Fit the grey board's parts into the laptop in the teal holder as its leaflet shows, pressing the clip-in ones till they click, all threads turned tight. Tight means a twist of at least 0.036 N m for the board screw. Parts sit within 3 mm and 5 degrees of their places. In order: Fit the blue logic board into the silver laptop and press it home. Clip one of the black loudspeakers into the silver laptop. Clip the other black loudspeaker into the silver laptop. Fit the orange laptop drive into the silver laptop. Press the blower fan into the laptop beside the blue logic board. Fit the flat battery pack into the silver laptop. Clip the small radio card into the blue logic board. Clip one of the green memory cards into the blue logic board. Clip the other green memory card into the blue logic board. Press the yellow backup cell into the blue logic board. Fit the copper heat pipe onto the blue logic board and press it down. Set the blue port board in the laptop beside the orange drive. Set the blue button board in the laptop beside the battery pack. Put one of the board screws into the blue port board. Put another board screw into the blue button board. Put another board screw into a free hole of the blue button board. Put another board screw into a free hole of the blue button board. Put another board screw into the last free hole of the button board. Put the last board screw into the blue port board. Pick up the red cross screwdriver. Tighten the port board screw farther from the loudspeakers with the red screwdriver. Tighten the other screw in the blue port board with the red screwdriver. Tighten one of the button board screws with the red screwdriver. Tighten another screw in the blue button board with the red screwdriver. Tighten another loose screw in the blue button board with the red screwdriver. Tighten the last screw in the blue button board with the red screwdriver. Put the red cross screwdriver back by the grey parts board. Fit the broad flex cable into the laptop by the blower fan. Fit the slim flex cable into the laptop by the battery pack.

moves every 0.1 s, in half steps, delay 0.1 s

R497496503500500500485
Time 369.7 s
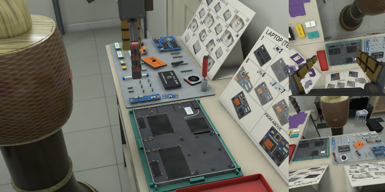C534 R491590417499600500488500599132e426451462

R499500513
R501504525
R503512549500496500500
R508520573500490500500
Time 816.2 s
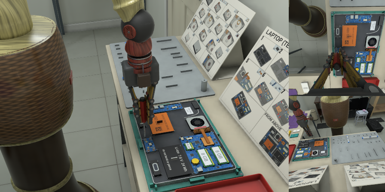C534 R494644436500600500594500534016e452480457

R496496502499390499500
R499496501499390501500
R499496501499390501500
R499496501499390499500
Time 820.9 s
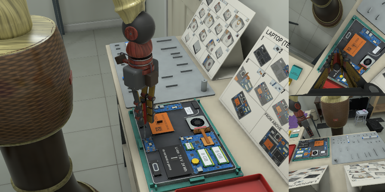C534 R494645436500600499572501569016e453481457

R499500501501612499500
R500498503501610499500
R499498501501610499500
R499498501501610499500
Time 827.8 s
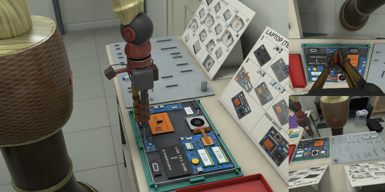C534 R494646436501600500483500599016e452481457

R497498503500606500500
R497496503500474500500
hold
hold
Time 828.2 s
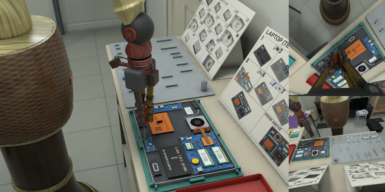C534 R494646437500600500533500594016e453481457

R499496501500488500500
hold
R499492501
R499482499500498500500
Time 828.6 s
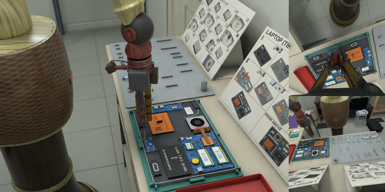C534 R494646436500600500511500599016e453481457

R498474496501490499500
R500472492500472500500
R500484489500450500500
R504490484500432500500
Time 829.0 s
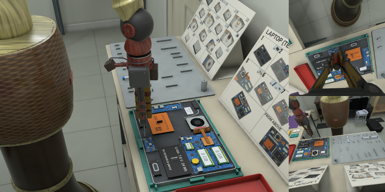C534 R494642435500600500502500600016e451479457

R504494484499422501500
R502494486497418500500
R500494486499414499500
R500494486499414499500
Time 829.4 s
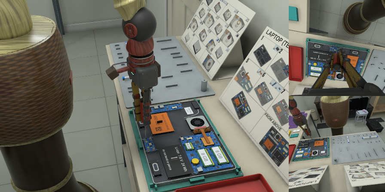C534 R495641432500600500451500587016e451479455

R500496486499414499500
R502496486497414500500
R502496486499416501500
R502496486499424501500
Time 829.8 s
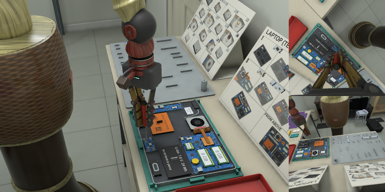C534 R495641429500600500409500542016e450479454

R501498487500436500500
R501500490499448499500
R500500492499458499500
R500500494500470500500
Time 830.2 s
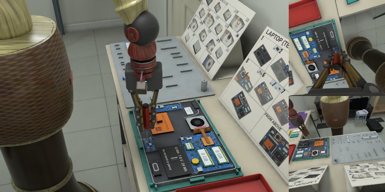C534 R496641426500600500400500496016e451480452

R498502496500480500500
R499504499500488500500
R499504501
R499500501500498500500
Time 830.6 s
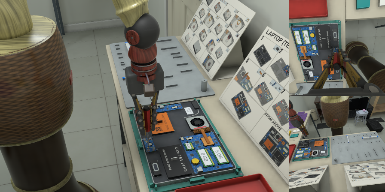C534 R496643424500600500402500479016e451481451

hold
hold
hold
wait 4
R497496503500482500500
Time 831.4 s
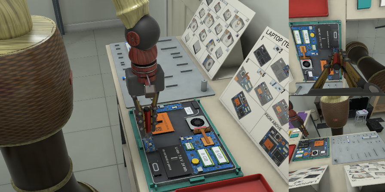C534 R497643424500600500402500478016e452482451

R497496503500468500500
R499496501499474499500
hold
R496498502500498500500
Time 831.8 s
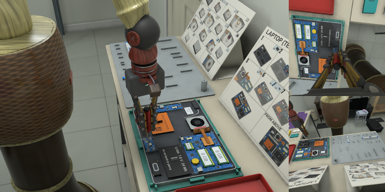C534 R497643424500600500407500464016e452482451

hold
hold
R499502501
R497506503
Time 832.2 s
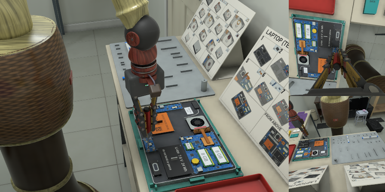C534 R496643424500600500407500463016e452482451

R497506503
R499502501
hold
R499498501
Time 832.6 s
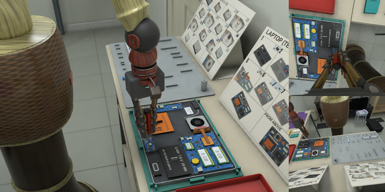C534 R496645424500600500407500463016e453483451

hold
R499498504
R496496504
R493496502
R494498500
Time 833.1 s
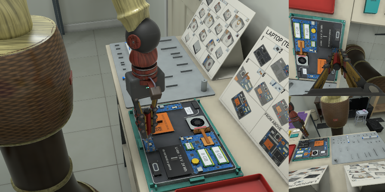C534 R496645425499600499407499463016e453483451

R499500501501508499500
R499500501500544500500
R499498501500586500500
R497498503500608500500
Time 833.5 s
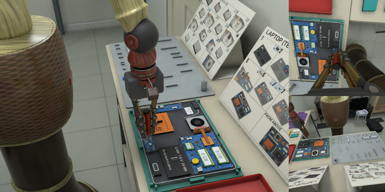C534 R496645424500600500403500475016e453483450

R497498503500614500500
R497498503501614499500
R497498503503614500500
R497498503503614500500
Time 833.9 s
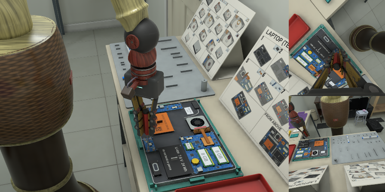C534 R496645425500600499414500551016e453483451

R497498503501612501500
R497498503500612500500
R497498503500614500500
R497498503501614499500
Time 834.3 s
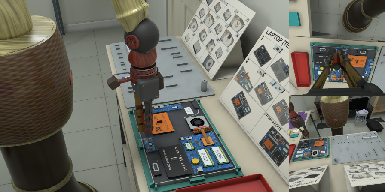C534 R496645425500600500478500597016e453483451

R499498501501614499500
R499498501501614499500
R499498501501614501500
R499498501500612500500
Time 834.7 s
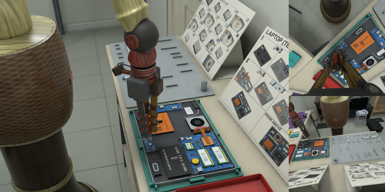C534 R496645425500600500556500583016e453483451

R497498503500612500500
R497498503501614499500
R499498501501614499500
R499498501501614499500
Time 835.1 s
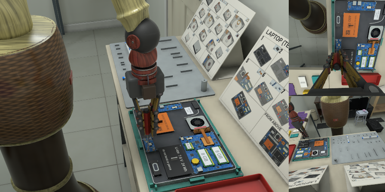C534 R496645425500600500599500517016e453483451

R499498501500614500500
R499498501500614500500
R499498501500612500500
R499498501501612499500
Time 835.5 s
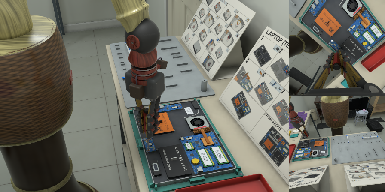C534 R497645425500600500579500439016e453483450

R499498501501614499500
R499498501500614500500
R497496503500606500500
R497490503500568500500
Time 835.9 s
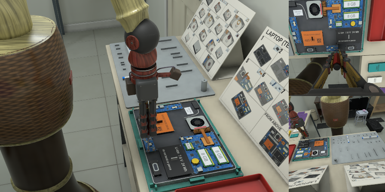C534 R496645424500600500511500401016e453483450

R497484503500520500500
R499484501500460500500
R499492501500416500500
R497496503500396500500
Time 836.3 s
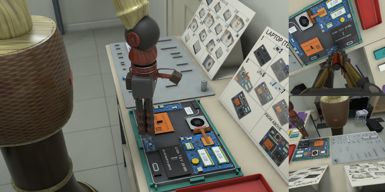C534 R497644425500600500492500400016e452482451

R497496503500392500500
R497496503500390500500
R497496503500390500500
R497496503500392500500
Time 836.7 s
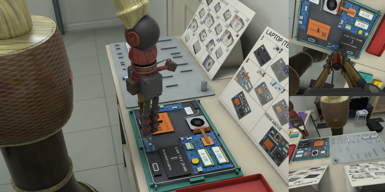C534 R497643425500600500563500423016e452482451

R496496502500392500500
R496498502500390500500
R497498500499390499500
R499496501499390499500
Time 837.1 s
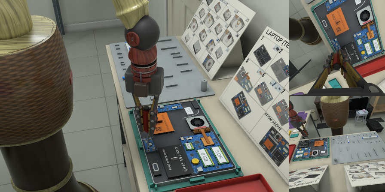C534 R496644425500600500599500490016e452482451

R497496503500390500500
R497496503500390500500
R497496500500392500500
R497496500499392499500
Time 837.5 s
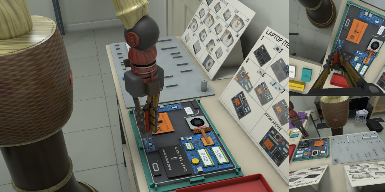C534 R496644425500600500577500563016e452482451

R497496500499390499500
R496496502497390500500
R499496501499390501500
R499496501500390500500
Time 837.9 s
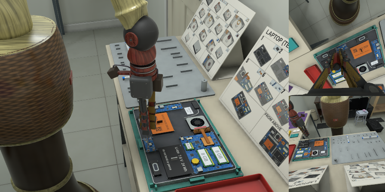C534 R496644425500600500510500599016e452482451

R499496501500390500500
R497496500499390499500
R496496502499390499500
R497496503500392500500
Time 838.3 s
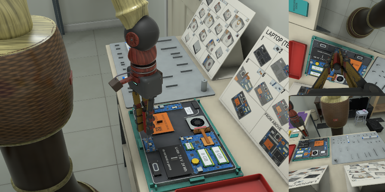C534 R496644425500600500436500577016e452482451

R499496501500398500500
R500496500500434500500
R499496501499474499500
hold
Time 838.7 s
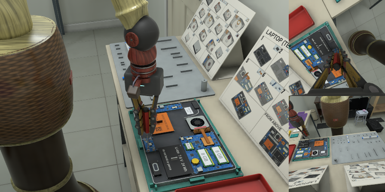C534 R496644425500600500402500522016e452482451

hold
R497496500500500500500
hold
hold
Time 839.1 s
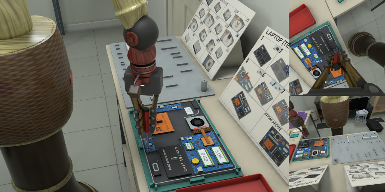C534 R496643425500600500402500520016e452482451

hold
R497496503
hold
R497502503
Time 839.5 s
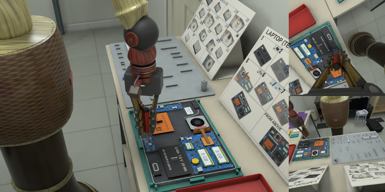C534 R496643424500600500402500520016e452482451

R499506501
R499506501
R499502501
R497500500
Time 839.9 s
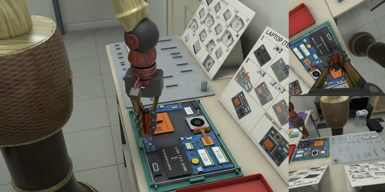C534 R496645424500600500402500520016e452483451

R499498499
R499498501
R502496504
R499496504
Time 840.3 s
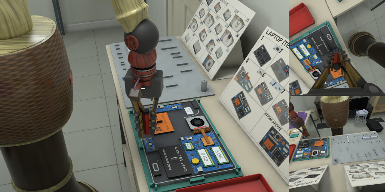C534 R496645424500600500402500520016e453483450

R494496503
R496498502
R497498500500504500500
R499500501501538501500
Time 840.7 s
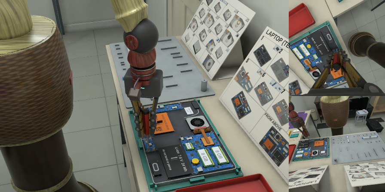C534 R496645424500600500402500520016e452483450

R497500503500580500500
R497500503500604500500
R497500503500610500500
R497500503501612499500
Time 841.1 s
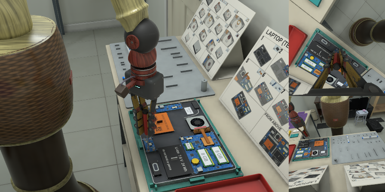C534 R496645425500600500427500569016e453483451

R497500503501612499500
R497500503501610499500
R499498501500610500500
R499498501500612500500
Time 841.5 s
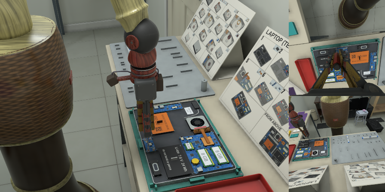C534 R496645425500600500497500600016e453483450

R499498501501612499500
R497498503501610499500
R497498503501610499500
R499498501500610500500
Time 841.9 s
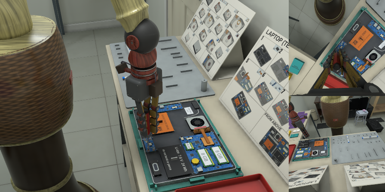C534 R496645425500600500569500572016e453483450

R499498501500610500500
R499498501500610500500
R499498501500610500500
R499498501501610499500
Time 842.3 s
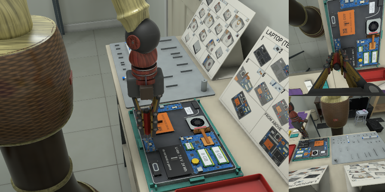C534 R497645425499600500600501501016e453483450

R499498501501608499500
R497498503499608499500
R497498503500610500500
R499498501500610500500
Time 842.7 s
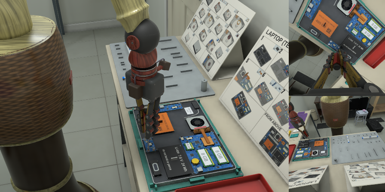C534 R497645425500600500572500431016e453483450

R499498501501610499500
R499498501500610500500
R499498501500606500500
R499492501500570500500
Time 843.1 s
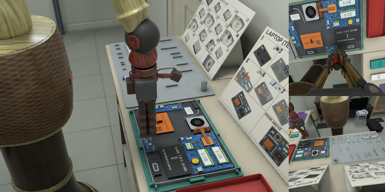C534 R497645424500600500501500400016e453483450

R497484503500524497500
R497484503500466497500
R496490502500420500500
R496496502499396501500
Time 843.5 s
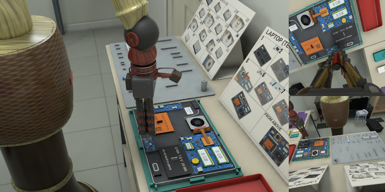C534 R497644425500600500498500400016e452482451

R499496501500392500500
R497498503500390500500
R497496503500390500500
R497496503500390500500
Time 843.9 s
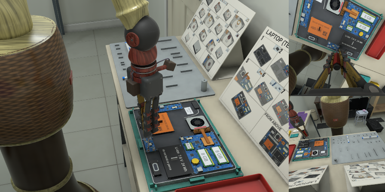C534 R497644425500600500569500427016e452482451

R497496503500392500500
R497498503499392499500
R497496503499390499500
R496496502500390500500
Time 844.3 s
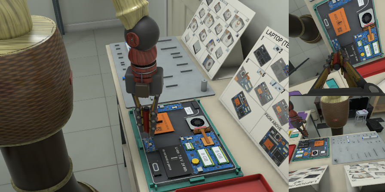C534 R496644425500600500600500497016e452482451

R497496500499390501500
R497496500500390500500
R499496501499390499500
R496496502499392499500
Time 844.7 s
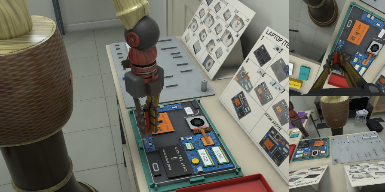C534 R496644425500600500573500569016e452482451

R496496502500392500500
R499496501500390500500
R499496501499390499500
R497496500497390500500
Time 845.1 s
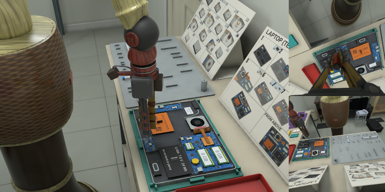C534 R496644425500600500503500600016e452482451

R497496500497390500500
R499496501500390500500
R499496501500392500500
R499496501500392500500
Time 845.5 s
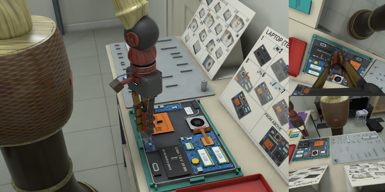C534 R496644425500600500431500573016e452482451

R497496500499396499500
R499496501499430499500
R497496503500470500500
hold
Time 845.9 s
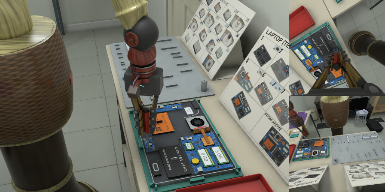C534 R496644424500600500402500521016e452482451

hold
hold
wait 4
R497502500
R499506499
